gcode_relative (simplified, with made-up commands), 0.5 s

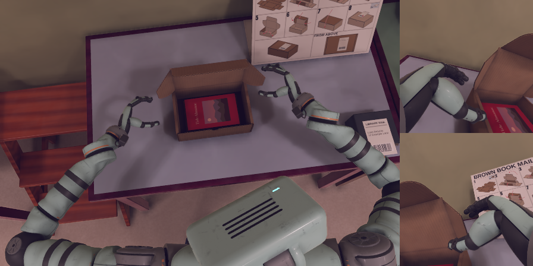R 581 -90 177, 28 88 -39, 96 -21 21, 60, tips 13 7 105, 18 78 106, 4 81 105. L 514 244 146, 27 -87 -41, -96 -28 -3, 65, tips 13 -1 104, 18 -78 105, 4 -79 105. Base. Camera 135 84 1084, 31 2 -95, -3 -100 -3

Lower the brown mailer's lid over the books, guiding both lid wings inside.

T1 G91 G1 X17.2 Y-7.2 Z9.5 A-9.5 B-9.0 C11.2 S63.5
T1 M100 (thumb) -0.3 -7.5 0.2
T1 M100 (index) 0.0 2.1 -0.8
T2 G91 G1 X32.0 Y2.2 Z27.3 A10.7 B-12.0 C-8.3 S64.1
T2 M100 (thumb) 0.0 2.3 -0.5
T2 M100 (index) -0.1 -2.0 0.1
